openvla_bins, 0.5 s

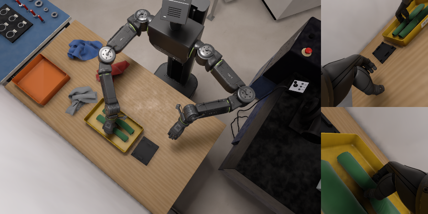R -299 149 1261, 0 28 96, -43 87 -25, 23, tips 16 13 106, 18 50 107, 2 47 108, -11 45 102, -23 40 92. L 78 139 1162, 0 28 96, 69 -70 21, 44, tips 13 -11 104, 18 -68 105, 3 -68 105, -11 -68 102, -23 -70 92. Base. Camera 2095, 0 -28 -96

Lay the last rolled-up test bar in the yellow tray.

128 129 130 128 128 128 107 123 85 146 130 166 138 125 158 135 127 149 130 127 150 128 128 128 128 128 128 128 139 128 128 128 128 128 128 128 128 128 128 128 128 128 128 128 128 128 128
